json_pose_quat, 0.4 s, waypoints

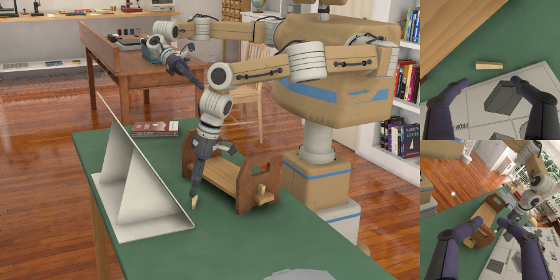R 426 -73 265, -27 89 -37, 67 45 58, 23, tips 0 -20 146, 0 20 147. L 546 209 60, 24 -10 -97, 37 93 0, 71, tips 0 44 146, 0 -44 147. Base. Camera 934 1281 615, -35 -87 -35, -93 38 0
{"right": {"position": [0.426, -0.073, 0.265], "rotation": [0.315, -0.242, -0.792, -0.464], "gripper": 0.023, "thumb": [0.000, -0.020, 0.146], "index": [0.000, 0.020, 0.147]}, "left": {"position": [0.546, 0.209, 0.060], "rotation": [0.128, 0.188, 0.973, -0.025], "gripper": 0.071, "thumb": [0.000, 0.044, 0.146], "index": [0.000, -0.044, 0.147]}, "base": [0.000, 0.000, 0.000]}

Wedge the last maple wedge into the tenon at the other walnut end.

{"left": {"position": [0.546, 0.209, 0.015], "gripper": 0.072}}
